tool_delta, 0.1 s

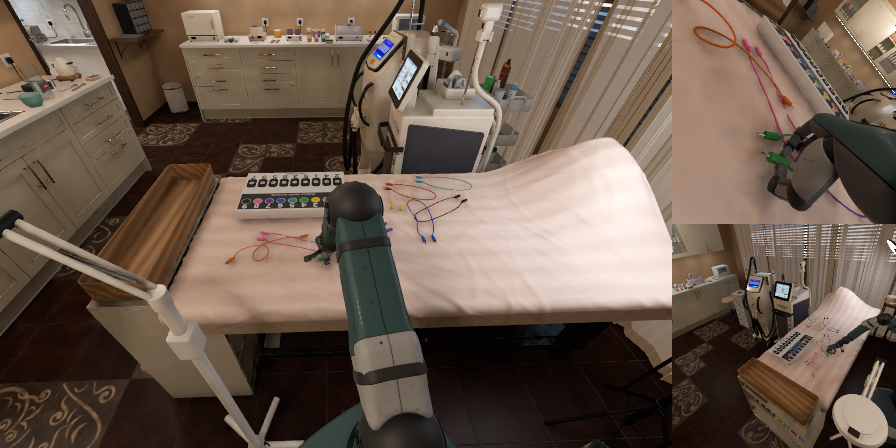R -40 801 732, 8 100 3, -29 -1 96, 2, tips 18 33 106, 20 55 108, 7 45 63. Base. Head -31 41. Camera 809, 0 65 76, 100 0 0

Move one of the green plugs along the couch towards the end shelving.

R497500465500501501498t499503497i501489493m500500500 B500500500 E500500
